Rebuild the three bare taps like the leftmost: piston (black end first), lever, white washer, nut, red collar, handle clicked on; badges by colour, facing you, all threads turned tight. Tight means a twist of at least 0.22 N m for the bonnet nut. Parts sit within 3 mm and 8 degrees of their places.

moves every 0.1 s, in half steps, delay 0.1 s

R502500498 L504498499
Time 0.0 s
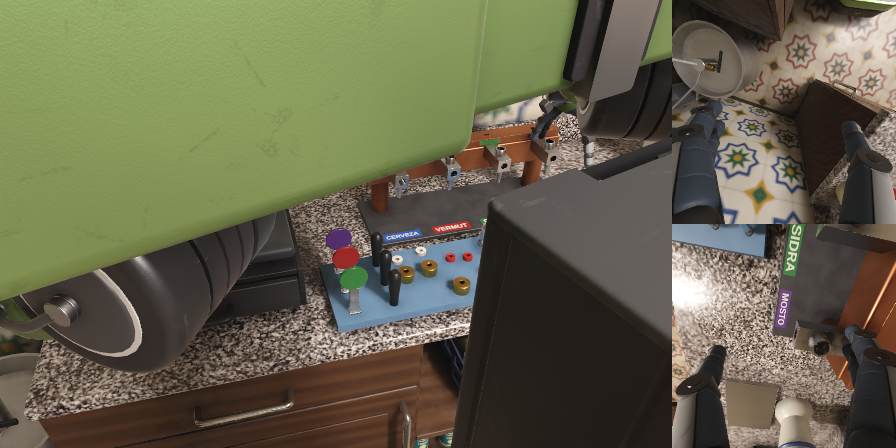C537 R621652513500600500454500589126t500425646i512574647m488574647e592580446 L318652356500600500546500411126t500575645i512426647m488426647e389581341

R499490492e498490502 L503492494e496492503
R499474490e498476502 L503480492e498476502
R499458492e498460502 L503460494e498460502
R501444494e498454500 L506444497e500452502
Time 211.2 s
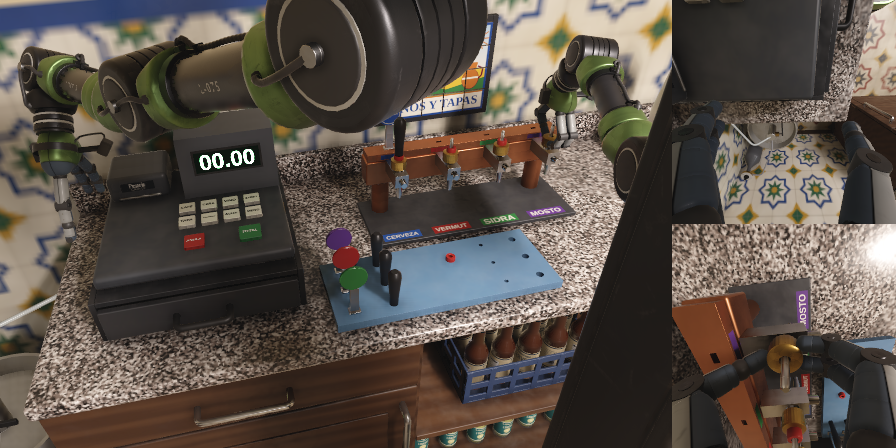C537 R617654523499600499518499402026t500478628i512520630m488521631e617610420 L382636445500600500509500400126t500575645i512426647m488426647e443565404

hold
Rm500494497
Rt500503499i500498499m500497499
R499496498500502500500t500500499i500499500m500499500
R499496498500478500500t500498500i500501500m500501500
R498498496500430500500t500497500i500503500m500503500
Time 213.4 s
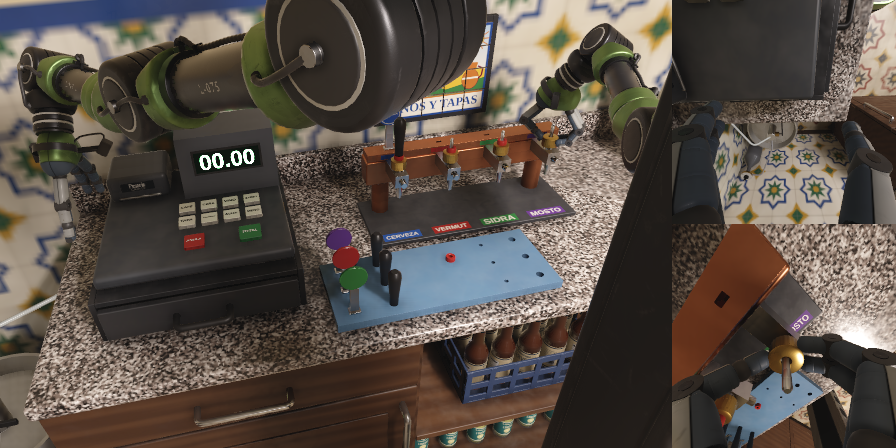C537 R617654523501600498583498444025t500479627i512521629m488522630e622604427 L381636445500600500509500400126t500575645i512426647m488426647e442565404

R499496498505630502500t500507497i500495498m500494497
R497496499507584501500t500501500i500501500m500501500
R497496497504516500500t500499500i500502500m500502500
R497496497502444499500t500498500i500503500m500503500
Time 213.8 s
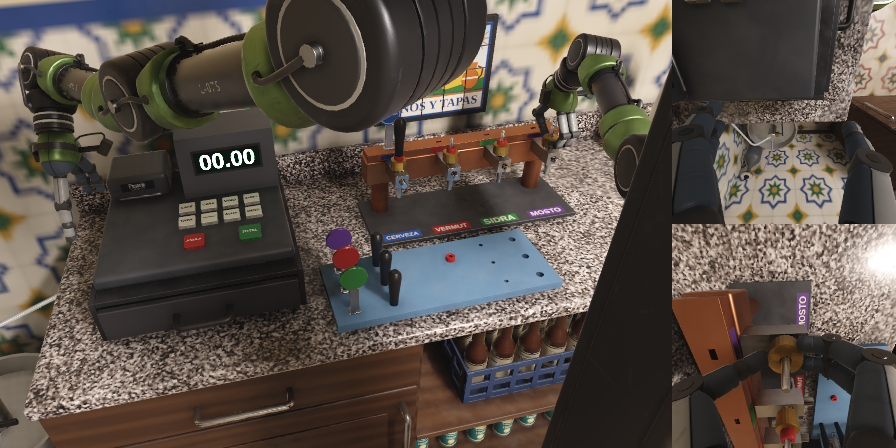C537 R617654523500600499523499403026t500478628i512521630m488522630e617610420 L381636445500600500509500400126t500575645i512426647m488426647e443565404

R498498496502390499500t500499499
R502498499503360501500
R502498499503350503500
R503496501502346504500
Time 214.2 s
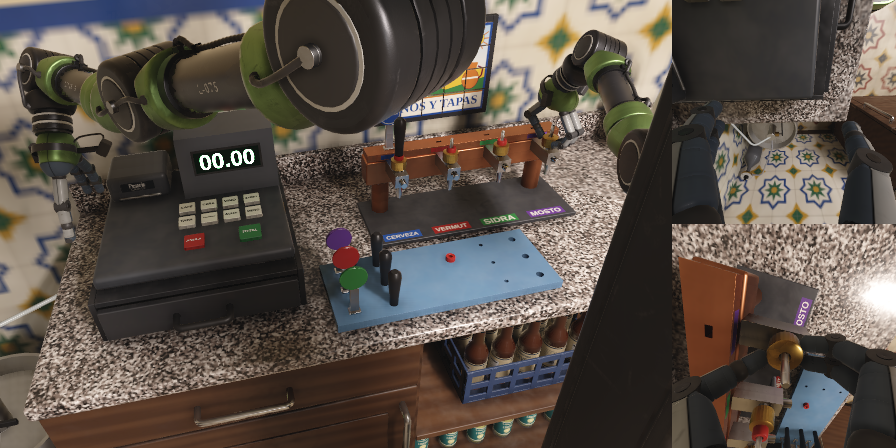C537 R616654522501600499563498422031t500476627i512524630m488524631e620608423 L381636445500600500509500400126t500575645i512426647m488426647e442565404

R502496499502346504500
R502496499502346504500
R498496496502372504500t500502500i500497500m500496499
R498494494499416503500t500514494i500489496m500488495
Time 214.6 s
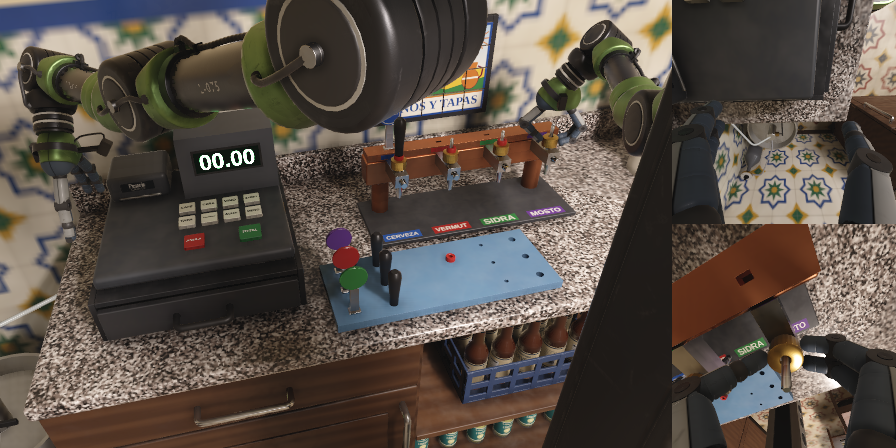C537 R617654523501600500600499497031t500476627i512524630m488525631e623596436 L381636445500600500509500400126t500575645i512426647m488426647e442565404

R500496496499484503500t500523485i500481491m500480490
R501496497500556500500t500522484i500481490m500480489
R501496497500610500500t500520487i500481491m500480490
R501496497501640502500t500516491i500484493m500482492
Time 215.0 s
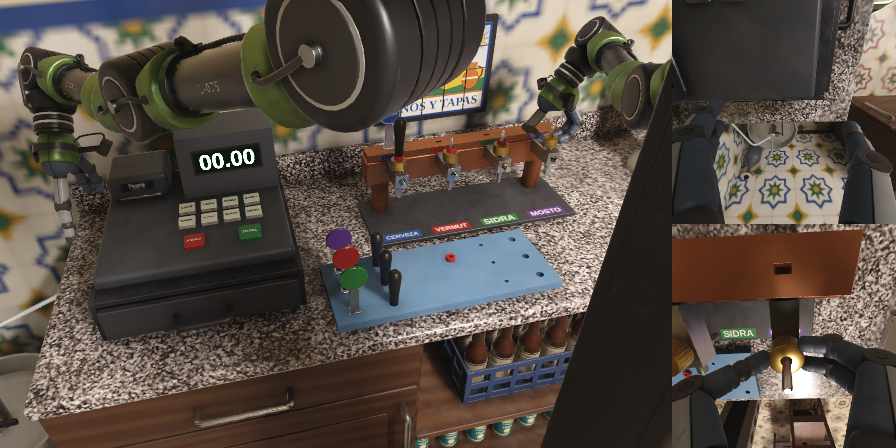C537 R616654523501600500598499521025t500480626i512521629m488523630e624592440 L381636445500600500509500400126t500575645i512426647m488426647e443566404

R501496497502650504500t500513494i500487495m500485494
R501496497502654504500t500511495i500488495m500487494
R501496497502656504500t500512494
R500496496503656503500t500512494i500489495m500488494
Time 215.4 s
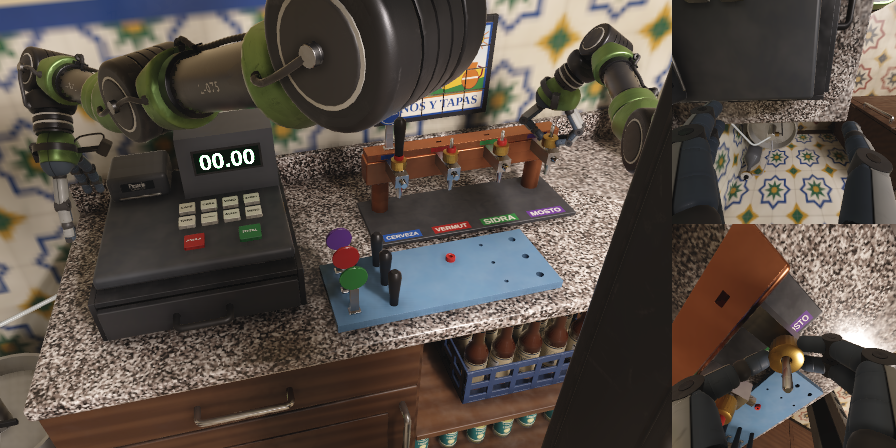C537 R617654523502600499583498444025t500480627i512521630m488522631e621604427 L381636445500600500509500400126t500575645i512426647m488426647e442565404

R499496498505630502500t500506498i500495498m500494498
R499496498505584502500t500501500i500499500m500500501
R498496496504516500500t500499500i500501500m500502500
R498498496502444499500t500498500i500503500m500503500
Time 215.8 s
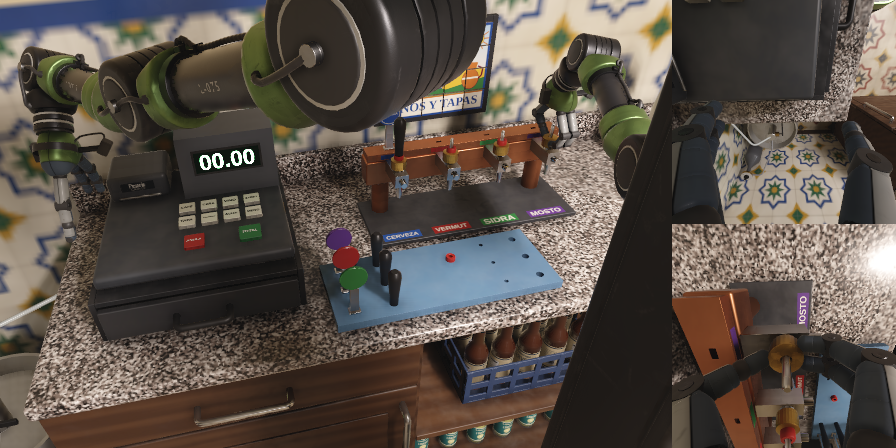C537 R617654523500600499523499403026t500479628i512521630m488522631e617610420 L381636445500600500509500400126t500575645i512426647m488426647e443565404

R498498496502390499500t500498499
R501498497500360500500
R502498499503374503500t500498502i500495500m500495500
R501496502503416503500i500495500
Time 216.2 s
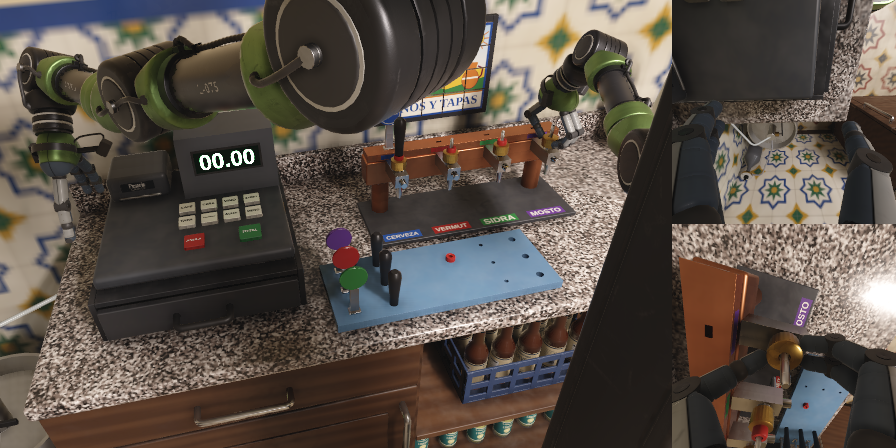C537 R616654522501600498563498422031t500476627i512524631m488525631e620608423 L381636445500600500509500400126t500575645i512426647m488426647e442565404

R500498500503468503500t500498502i500495500
R500496500501514502500t500505498i500496498m500496498
R500498500500542500500t500517490i500487493m500488493
R500498500500556500500t500526482i500480488m500481488
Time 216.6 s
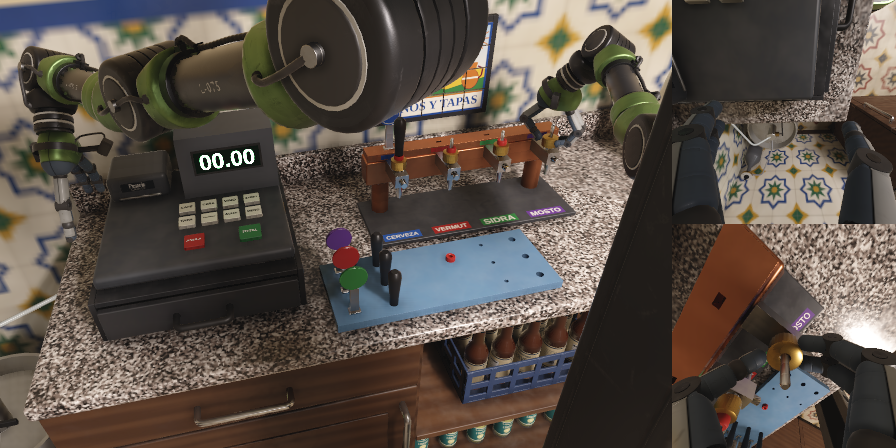C537 R617654522500600500584500446029t500475629i512522631m488521631e622605427 L382636445500600500509500400126t500575645i512426647m488426647e443565404

R500498500500550500500t500526481i500478487m500478487
R500496500503534501500i500477487m500477487
R500496500503518501500
hold
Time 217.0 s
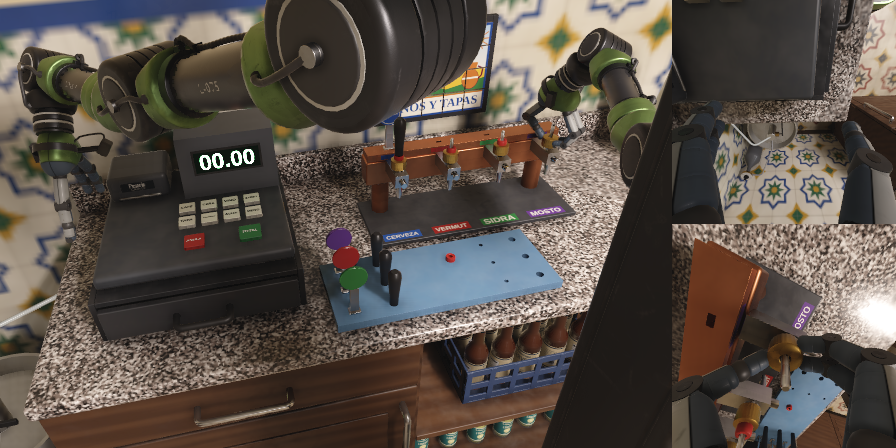C537 R617654523500600499567499426025t500479627i512521630m488521630e620607424 L381636445500600500509500400126t500575645i512426647m488426647e442565404

Rm500476486
hold
Rt500517490i500481490m500480489
Rt500506497i500493497m500493497
R499498498501496502500t500499500i500501500m500501500
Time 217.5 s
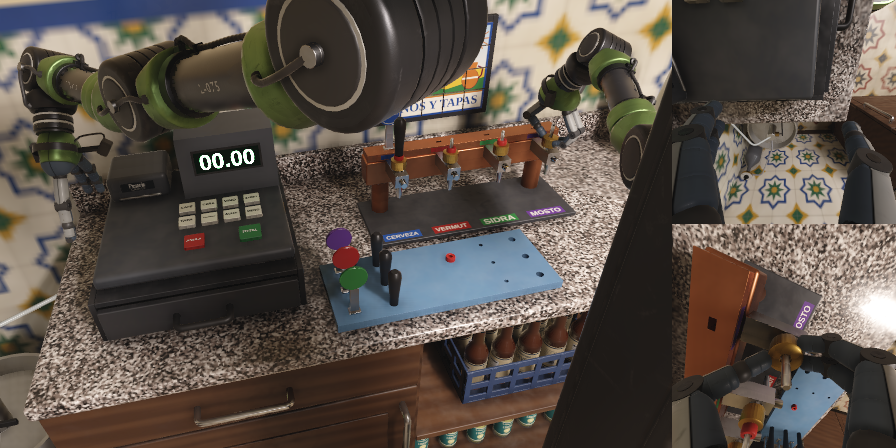C537 R617653523500600499565499424024t500480625i512521631m488522631e620607424 L381636445500600500509500400126t500575645i512426647m488426647e442565404

R498500496500460500500t500497501i500502500m500502500
R500500496500418500500i500502500m500502500
R500500496502384499500t500498500
R502498499501368502500
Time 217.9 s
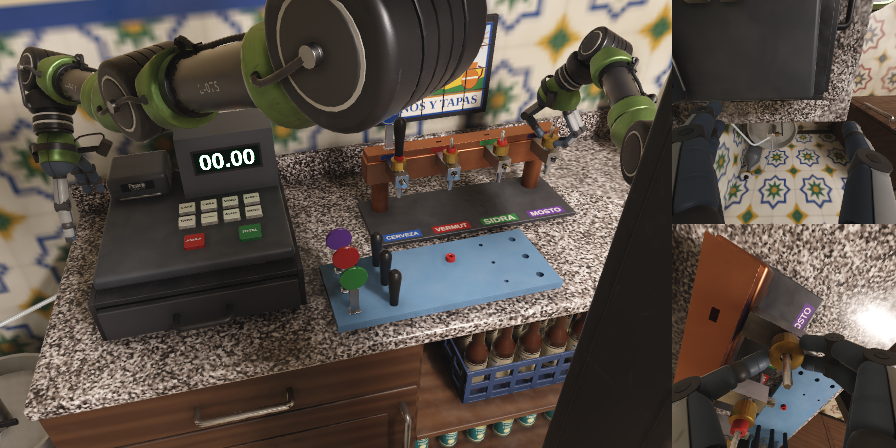C537 R616654522501600499578499437029t500478626i512524632m488523632e621606426 L381636445500600500509500400126t500575645i512426647m488426647e442565404

R502496499501362502500i500500499
R502496499501362502500
R500496496499362503500
R500496496499368503500t500496504i500499499m500499499
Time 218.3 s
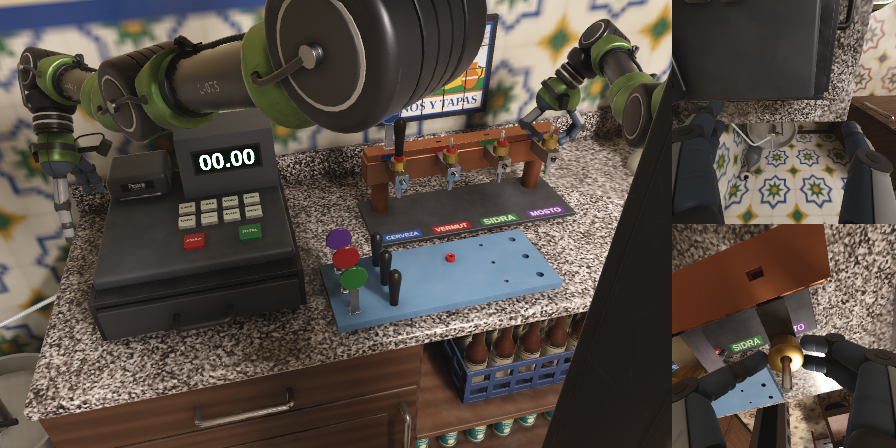C537 R616654523501600500600499508030t500477626i512524631m488524632e623595438 L381636445500600500509500400126t500575645i512426647m488426647e442565404

R499494494499402503500t500503501i500494498m500493497
R500494494499450503500t500514494i500486494m500486493
R499496494499520503500t500524484i500480490m500479489
R500496496500580500500t500519488i500485493m500482491
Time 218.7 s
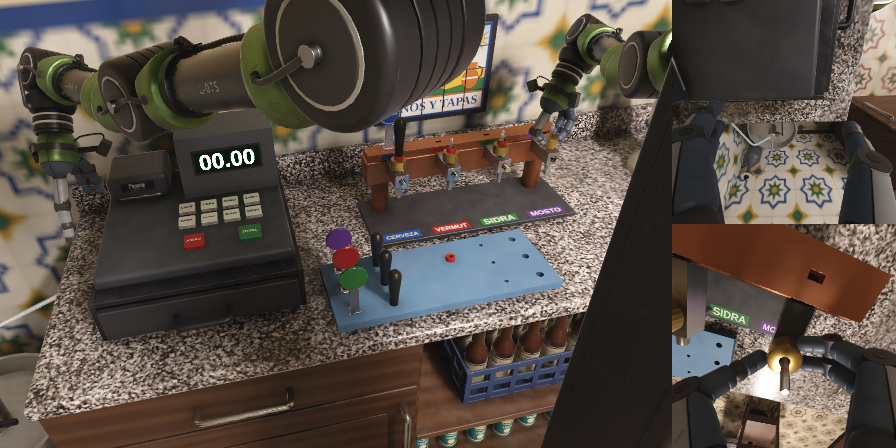C537 R616654523500600500578500562026t500477627i512520629m488521630e623580448 L381636445500600500509500400126t500575645i512426647m488426647e442565404

R500496496500620500500t500516491i500486494m500483492
R500496496501640502500t500512495i500489496m500486495
R499496494500648504500i500490496m500487494
R499496494500650504500m500486493
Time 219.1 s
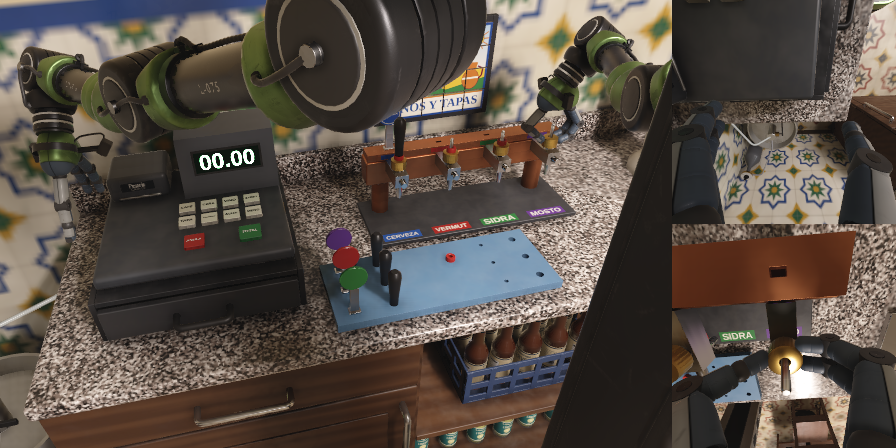C537 R617654523502600500599498514025t500478627i512519630m488522631e623593439 L381636445500600500509500400126t500575645i512426647m488426647e442566404

R499498492500652504500t500510496i500492496m500486494
R497498488502652504500t500507497i500495497m500489495
R495498487503652501500t500505498i500498498m500490495
R491498489503646501500t500504498m500493497
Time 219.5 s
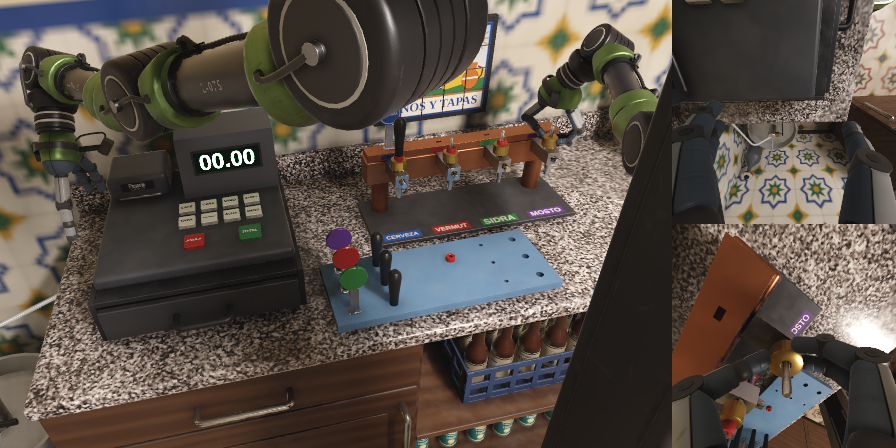C537 R618654524501600499576498435022t500479627i512514629m488522631e621605426 L382636446500600500509500400126t500575645i512426647m488426647e443566404

R487496490503608501500t500501499i500502501m500497499
R487496495504560500500t500500499i500501501m500501501
R485498495503484501500t500499500i500503501m500502501
R484498494502420499500t500497500i500506501m500503500
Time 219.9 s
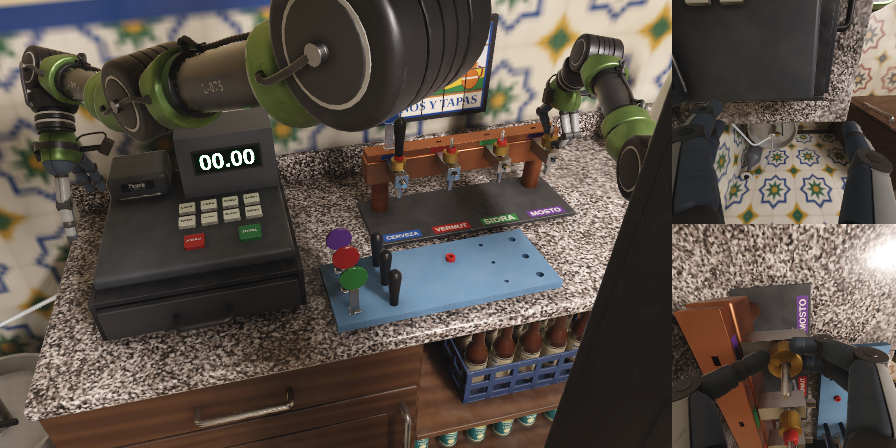C537 R619654523500600499521499402023t500478627i512513628m488523631e618610420 L382635445500600500509500400126t500575645i512426647m488426647e443566404

R484498494500374500500
R486498493502358499500t500497502i500502502m500495499
R487498495503388501500t500498502i500502502
Rt500498502i500501501
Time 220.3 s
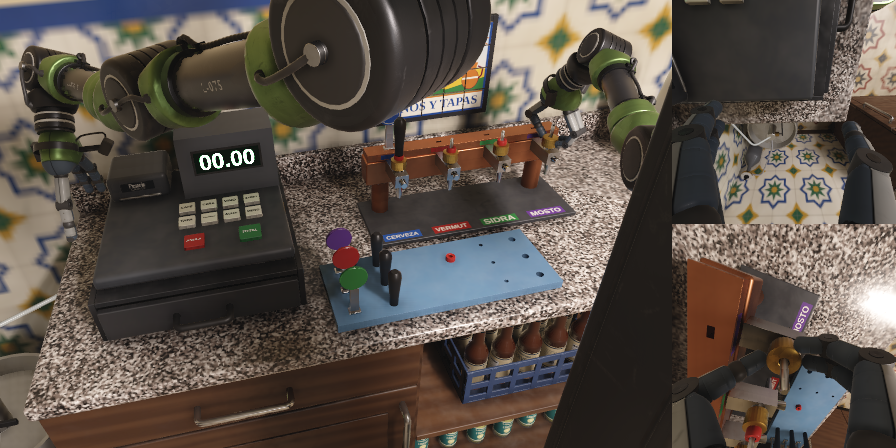C537 R617653523501600499568499427030t500475628i512519629m488525631e621607424 L382636445500600500509500400126t500575645i512426647m488426647e442565404

R495500498501486502500t500503499i500497499m500497498
R497502499501524502500t500516492i500486494m500489494
R500500500500546500500t500525483i500478488m500481489
R498500501500554500500t500525481i500476486m500479487
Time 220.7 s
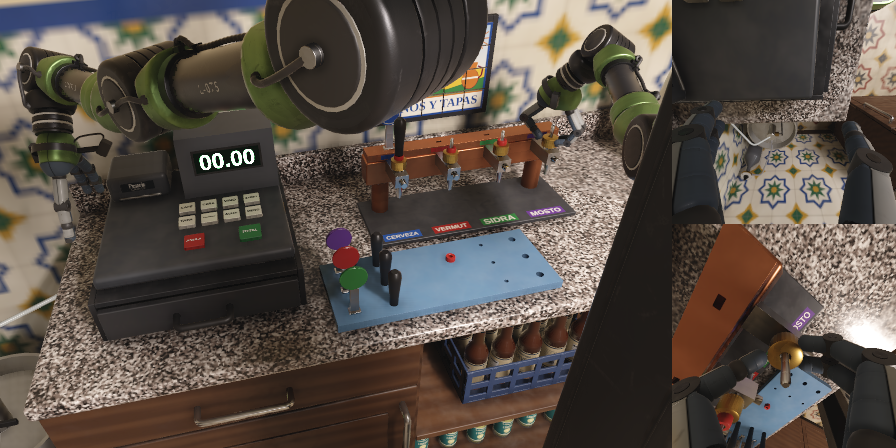C537 R617653522500600500582500443027t500477627i512521631m488520630e622605426 L381636445500600500509500400126t500575645i512426647m488426647e442565404

R497500499500544500500t500523484i500475486m500477487
Rt500519490i500474484m500475485
hold
hold
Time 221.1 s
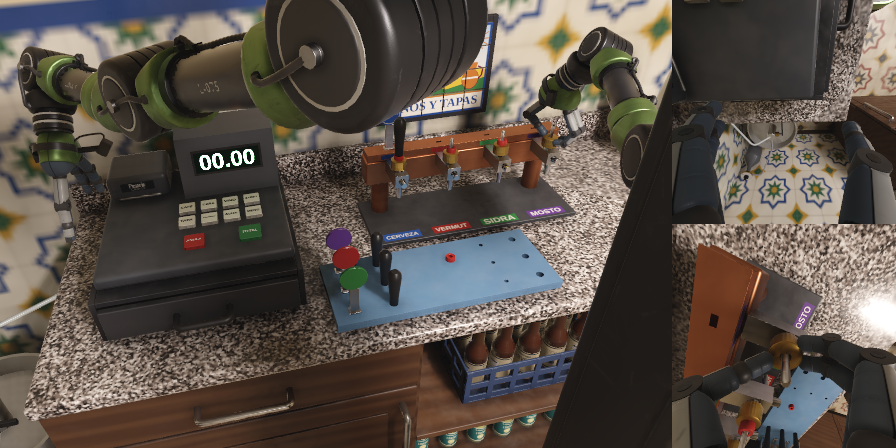C537 R617653523500600500566500425022t500482623i512521631m488521631e620607424 L381636445500600500509500400126t500575645i512426647m488426647e442565404

Rt500518490
Rt500518491i500475484m500476484
Rt500510496i500485493m500486493
R499502498t500501500i500498500m500498500
R499500498t500499500i500501500m500501500
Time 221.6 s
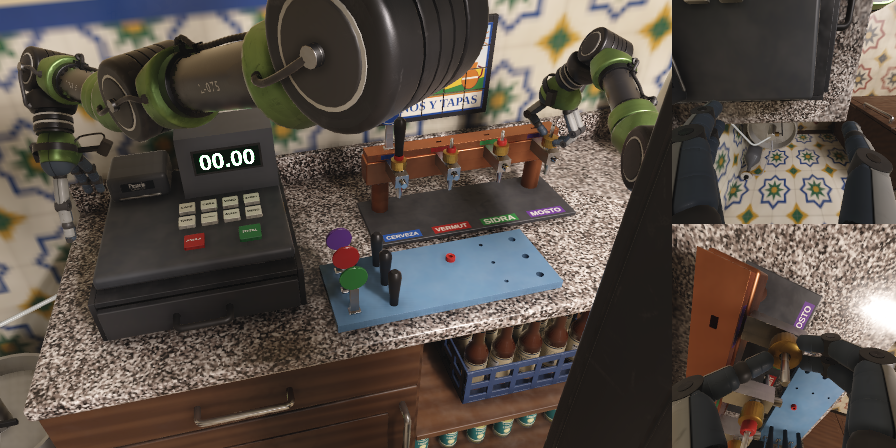C537 R617653523500600501565501424022t500482624i512520632m488521631e620608423 L382636445500600500509500400126t500575645i512426647m488426647e442565404

R499500498t500497500i500503500m500503500
R500492500t500496500i500504499m500504499
R502474499t500492502i500508499m500508499
R495462487503496501500t500495506i500496498m500497499
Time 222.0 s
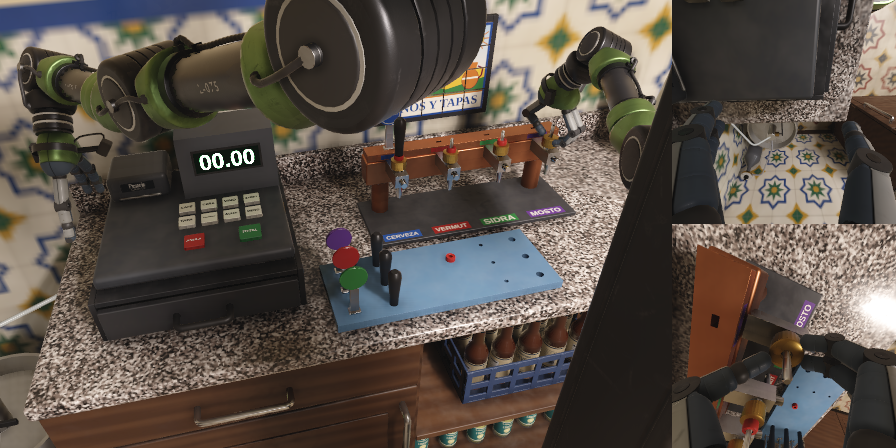C537 R616652523500600500565500424029t500479624i512525632m488524631e620608423 L381636445500600500509500400126t500575645i512426647m488426647e442565404

R481460465506488504500t500503502i500490496m500491497
R459474435509480505500t500515495i500482493m500482494
R438490411511472506500t500502502i500499500m500499500
R420508393512466508500
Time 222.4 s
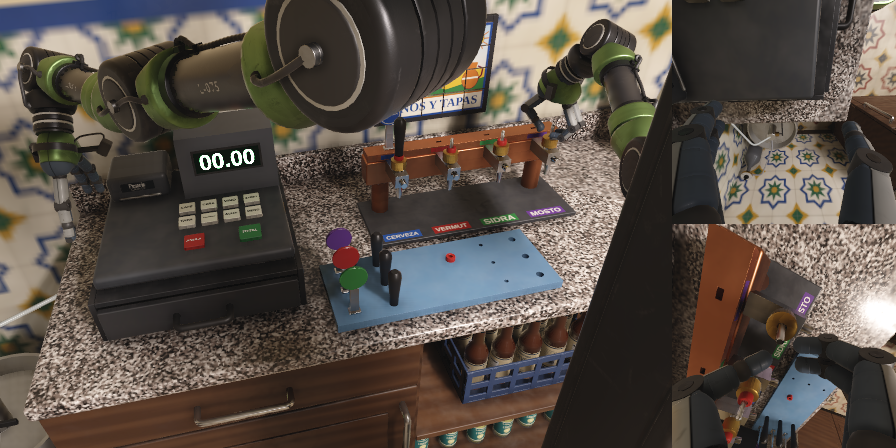C537 R612647517498600503570504429014t500483624i512515627m488515628e619610419 L381636445500600500509500400126t500575645i512426647m488426647e442565404

R405524384511460506500
R397540385509460505500
R393554391505460502500
R392568398500462500500
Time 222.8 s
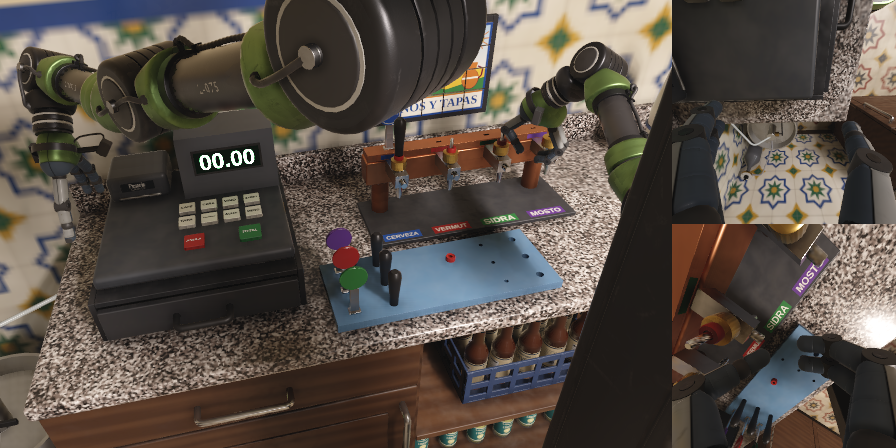C537 R596651499494599509583510446027t500478629i512521630m488521630e615619403 L381636445500600500509500400126t500575645i512426647m488426647e442565404

R388576406497462497500
R389582412496464495500
R389586417494466496500
R392588420494468496500
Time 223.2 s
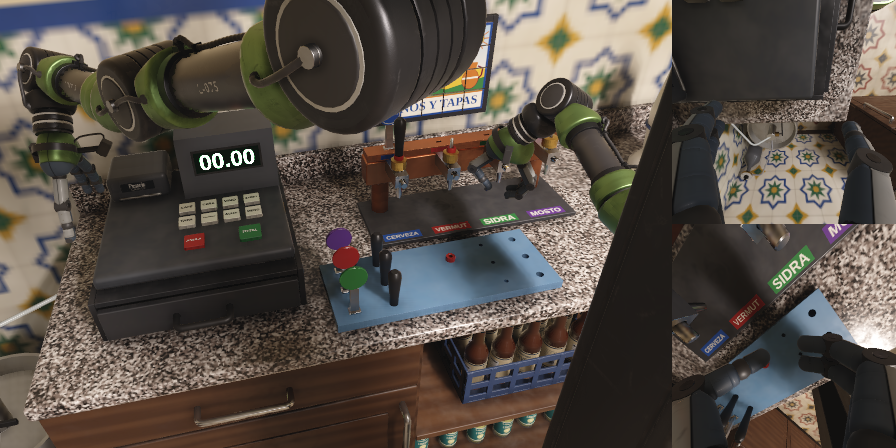C537 R577664484494600507593508464027t500477629i512521630m488521630e612623390 L381636445500600500509500400126t500575645i512426647m488426647e442565404

R396590423494470496500
R403582430494472496500
R417572442494476496500
R438554457495482498500
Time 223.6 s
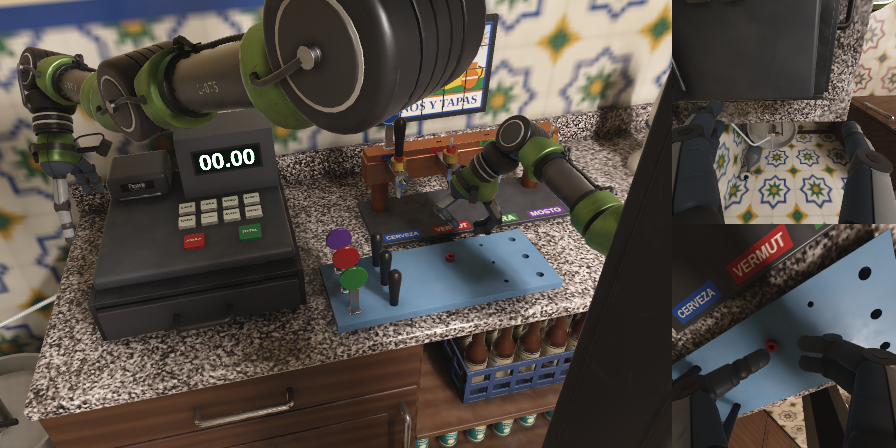C537 R560678472497600502598504480027t500477630i512521630m488522630e609624385 L381636445500600500509500400126t500575645i512426647m488426647e443565404

R465532474
R486514487
hold
hold
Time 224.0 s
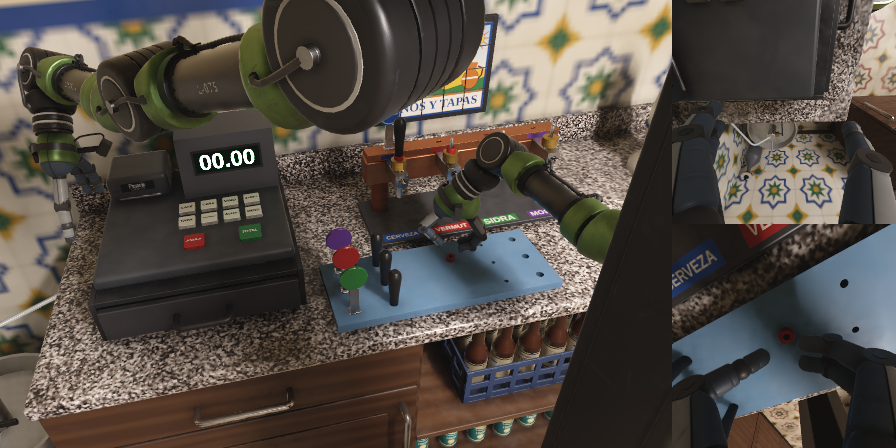C537 R554684467498600500599502486027t500477630i512521630m488522630e607624386 L381636445500600500509500400126t500575645i512426647m488426647e443565404

hold
R504510500
R505522502
R505534502
R504540500
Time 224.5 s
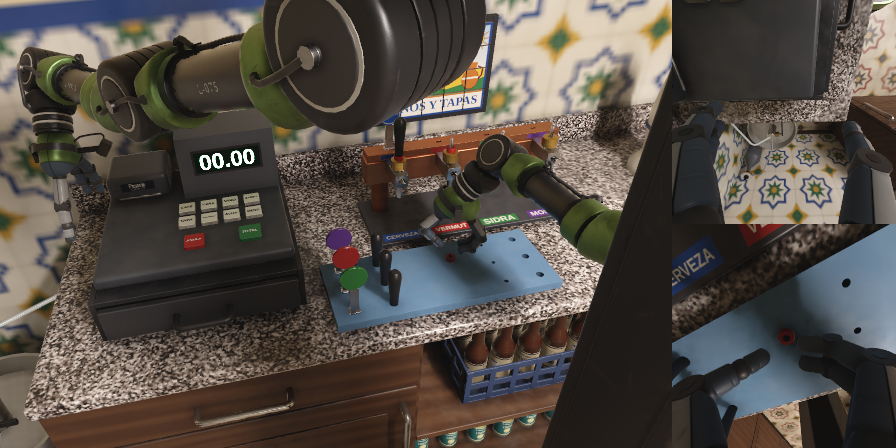C537 R554685467497600500599503486027t500477630i512521630m488522630e607624386 L381636445500600500509500400126t500575645i512426647m488426647e443565404

R504538500
R502532499t500504500i500496500m500496500
R502520499t500505500i500495500m500495500
R501512497t500505500
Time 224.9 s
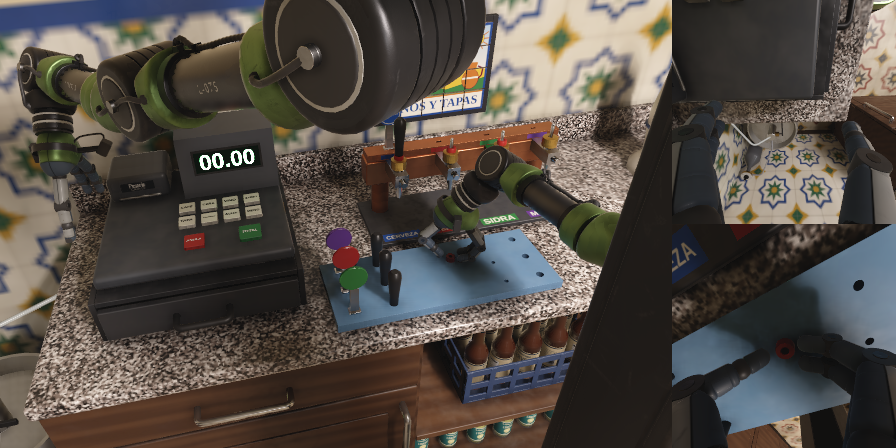C537 R554691468498600500599502486026t500478630i512521630m488521630e607623387 L381636445500600500509500400126t500575645i512426647m488426647e443565404

Rt500505500i500495500m500495500
Rt500505500i500495500m500495500
Ri500495500m500495500
Rt500500501i500499500m500500501
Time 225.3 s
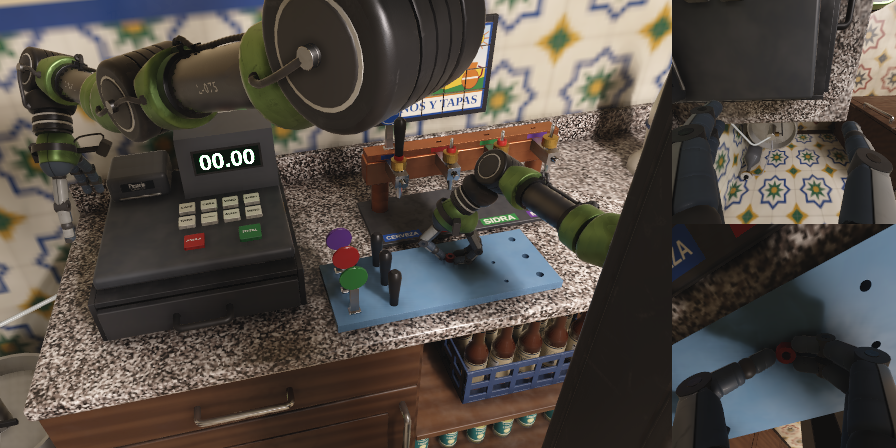C537 R554693468497600500599503486015t500483629i512516630m488516630e607623387 L381636445500600500509500400126t500575645i512426647m488426647e443565404

Rt500501499i500499499m500499499
hold
Rt500502499i500498499
R504500498
R504494498
R504486498
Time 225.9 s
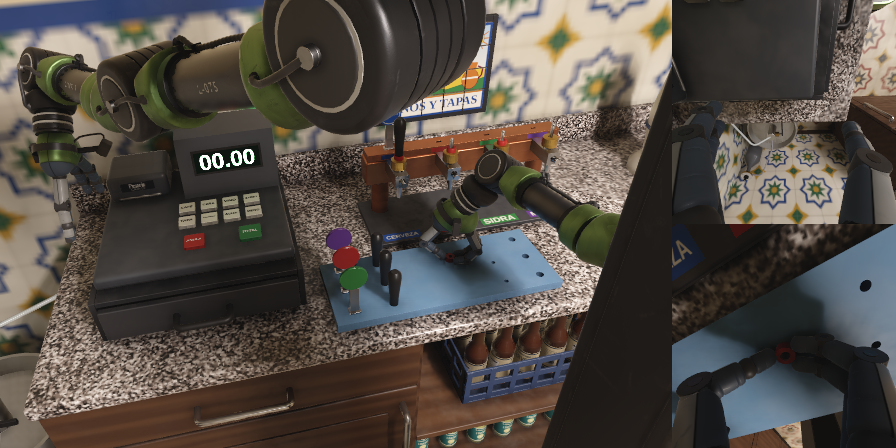C537 R554693468497600500599503486014t500484629i512515631m488515630e607623387 L381636445500600500509500400126t500575645i512426647m488426647e443565404

R514468507
R534444523502500499500
R557422543
R578406560501500497500
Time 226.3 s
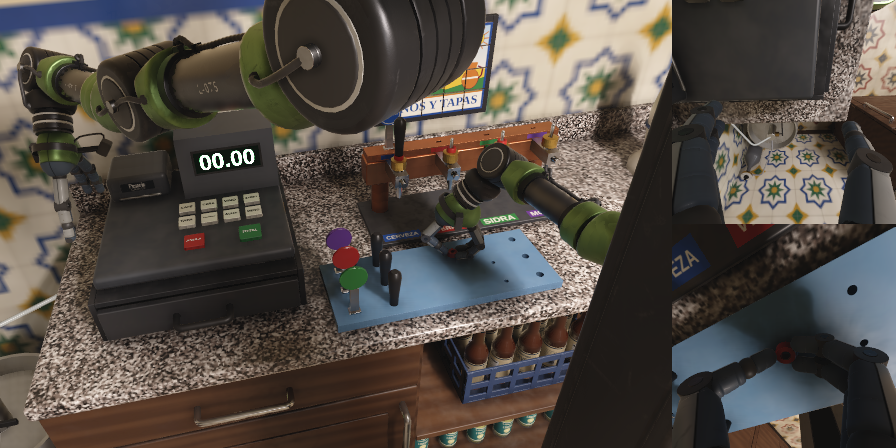C537 R556689469497600500599503486014t500484629i512515631m488515630e607623387 L381636445500600500509500400126t500575645i512426647m488426647e443565404

R591398572500500496500
R600396577502500495500
R603394580502502495500
R605396579502502495500
